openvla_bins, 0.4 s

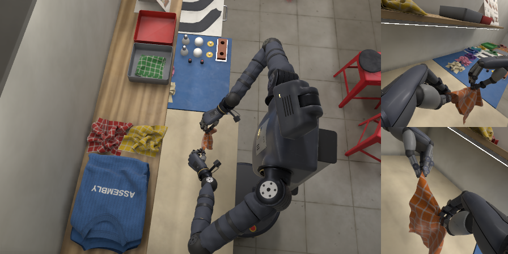R 98 18 1678, -8 60 79, -94 23 -27, 0, tips 16 49 121, 22 60 126, 4 57 125, -12 59 121, -27 53 109. L 54 120 1596, 28 -37 88, 86 51 -5, 0, tips 13 -37 126, 19 -50 125, 5 -48 125, -13 -47 122, -27 -49 109. Base. Camera 1784, 1 -39 -92

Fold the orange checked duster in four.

128 126 127 128 128 128 4 127 113 132 128 138 130 128 136 130 128 131 129 127 136 128 128 128 128 128 128 128 0 128 128 128 128 128 128 128 128 128 128 128 128 128 128 128 128 128 128
